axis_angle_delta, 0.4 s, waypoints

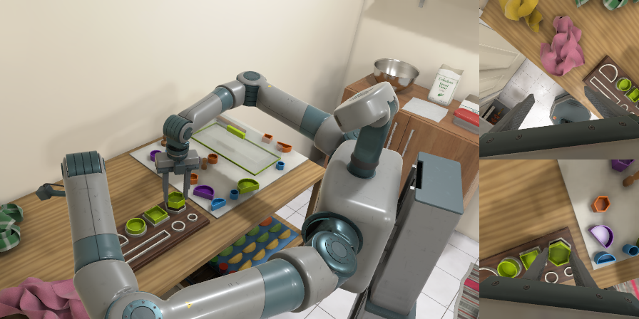R 580 -76 72, 0 0 -100, -77 -64 0, 53. L 553 369 226, -1 0 -100, 48 -88 0, 128. Base. Camera 86 917 1023, 23 -78 -58, -93 -36 11

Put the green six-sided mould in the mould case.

right position: 0.0 -0.1 -0.9; rotation: -0.10 0.11 -0.99 0.5; gripper: 4.3
left position: 0.0 0.0 0.0
base: 0.0 0.0 0.0
